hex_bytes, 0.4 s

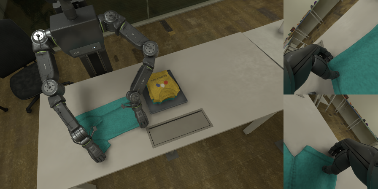R -336 984 239, 0 100 0, 68 0 -74, 40, tips 12 13 104, 18 66 105, 3 66 105, -10 66 102, -23 68 92. L -103 984 426, 0 100 1, -40 -1 92, 41, tips 12 -13 105, 18 -66 106, 3 -66 105, -10 -66 102, -24 -68 92. Base. Camera 997, -8 83 55, 100 10 0

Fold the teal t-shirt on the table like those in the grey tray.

7FF7D07FE8008008009E97FC83F7FB7FA7A98078007C17FF8057C57FD7FD7A17FD7FF8307F5800800800A427FB7B180580085980080184C7FE7FE848803801847802800800800
